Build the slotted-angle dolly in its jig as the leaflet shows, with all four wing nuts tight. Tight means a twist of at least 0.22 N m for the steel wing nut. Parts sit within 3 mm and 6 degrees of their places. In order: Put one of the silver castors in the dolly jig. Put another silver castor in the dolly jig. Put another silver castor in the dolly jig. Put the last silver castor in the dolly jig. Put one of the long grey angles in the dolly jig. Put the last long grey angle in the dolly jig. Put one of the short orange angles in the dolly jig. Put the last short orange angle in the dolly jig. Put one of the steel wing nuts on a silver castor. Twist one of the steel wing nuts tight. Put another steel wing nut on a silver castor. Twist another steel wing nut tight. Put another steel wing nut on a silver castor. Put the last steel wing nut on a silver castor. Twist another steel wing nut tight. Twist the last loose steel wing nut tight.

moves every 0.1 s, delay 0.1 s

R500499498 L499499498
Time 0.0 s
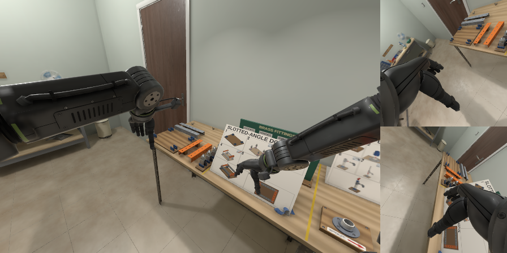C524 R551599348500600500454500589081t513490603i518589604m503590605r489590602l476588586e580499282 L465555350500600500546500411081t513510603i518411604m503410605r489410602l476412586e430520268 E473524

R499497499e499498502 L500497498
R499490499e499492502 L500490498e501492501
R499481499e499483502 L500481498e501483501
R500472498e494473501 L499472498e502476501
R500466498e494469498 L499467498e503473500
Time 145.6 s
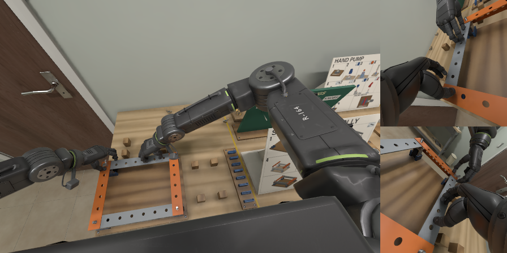C554 R461635308500600500401500485040t513514605i520566606m505566605r492534555l482532550e549556321 L418633302500600500441500419038t517485605i520435605m506434606r491467555l482467550e369553229 E491554

L493500513t495505500
L498500513t494503500
Rt501499500 L501500511t493501499
L502500507t493499499e499497508
Ri500501501 Lt494497499
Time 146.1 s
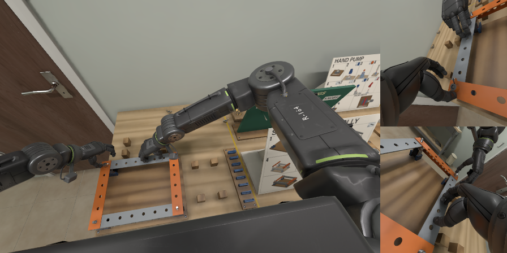C554 R461635308500600500401500485039t513513605i520565605m505566605r492534555l482532550e549556321 L415633307500600500441500419046t515493605i520435605m506434606r491467555l482467550e369553232 E491554

L501499502t495495500
Lt496494500
Lt497493500
Lt498492500
Ri499501500
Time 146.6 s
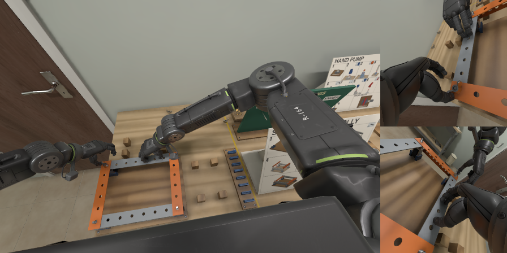C554 R461635308500600500401500485040t513513604i520565605m505565605r492534555l482532550e549556321 L416633308500600500441500419044t511491604i520435605m506434606r491467555l482467550e369553234 E491554

Rm501503501 Lt499493500
Lt500493499
L501500501
L502500504
Rm500503501 L503500507t501495500
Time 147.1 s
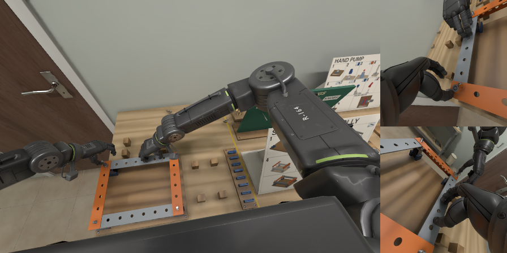C554 R461635308500600500401500485040t513513604i520566605m506566605r492534555l482532550e550556321 L416633308500600500441500419040t511487604i520435605m506434606r491467555l482467550e369553234 E491554

L506499509
L510499509
L514500506t501495500
L515500503t502496499
Rt500499501 L515500499
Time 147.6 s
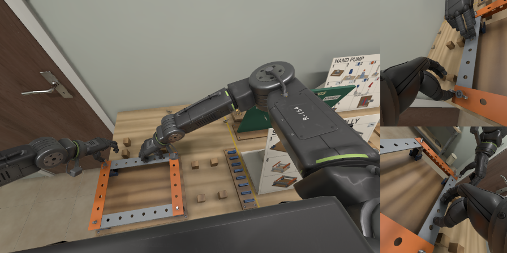C554 R462635308500600500401500485040t513513604i520566605m505566605r492534555l482532550e550556321 L418633311500600500441500419039t511486605i520435605m506434606r491467555l482467550e370553238 E491554

Ri500501500 L514499495
L512499492t503498500
L510499489t504499500
Rt500498500 L507500487t504500501
L504500486t505501501
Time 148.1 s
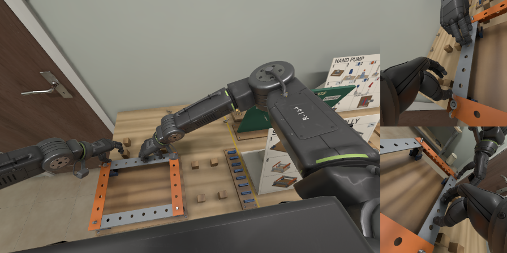C554 R462635308500600500401500485040t513513605i520566605m505566605r492534555l482532550e549556321 L423633309500600500441500420036t511483604i520435605m506434606r491467555l482467550e370553238 E491554

Ri501500500 L499501486t504503501
L496501486t504504500
L492501488t502506500
L489501491t501507500
L487500495t499507500
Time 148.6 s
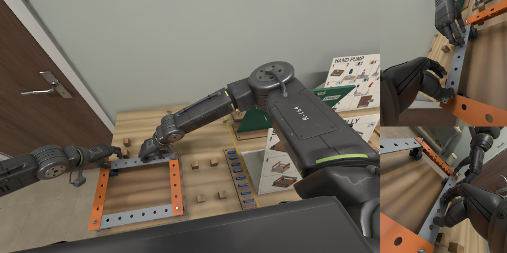C554 R461635308500600500401500485040t513514604i520566605m506566605r492534555l482532550e549556321 L423633303500600500441500419036t516483604i520435605m506434606r491467555l482467550e369553233 E491554

L487500499
Ri500499501m500502502 L487500503t497506500
Rt500497501 L488500506t496505501
L490500509t495504501
L493500511
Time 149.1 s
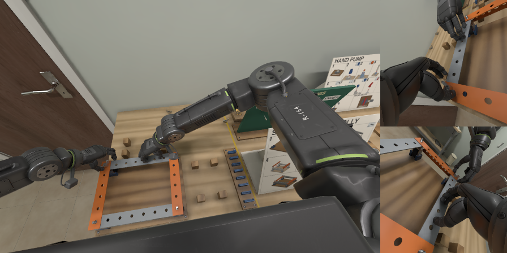C554 R461635308500600500401500485040t513513605i520565606m505565605r492534555l482532550e549556321 L417633303500600500441500419042t516489604i520435605m506434606r491467555l482467550e369553230 E491554

Rt500497500 L497500512t494501500
Ri499500500 L500499512t494499499
Rm500503501 L503499511t494497499
L504499509t495496499
Rt500498500i500501500m500504501 L505500508t496494499
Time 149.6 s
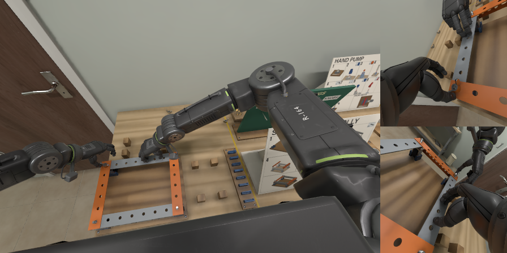C554 R461635308499600500401499485040t513513605i520565606m505565606r492534555l482532550e550556321 L416633308500600500441500419046t513493605i520435605m506434606r491467555l482467550e369553234 E491554

L505500506t496492499
Ri500501500 L506499505t496490499
Rt500498500i500501499m500504501 L506499504t497488499
Ri500502499 L506499504t497486499
L505499503t498484499
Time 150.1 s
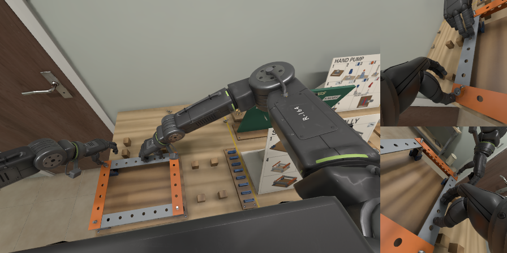C554 R461635308499600500401499485040t512513604i520565605m505565605r492534555l482532550e550556321 L417633310500600500441500419048t511495604i520435605m506434606r491467555l482467550e370553237 E491554

Ri500501500m500505501 Lt499483499
Ri500499500 Lt500481499
Rm501505501 Lt501480499
Rt501499500 Lt501479498
Ri500499501 Lt502479498
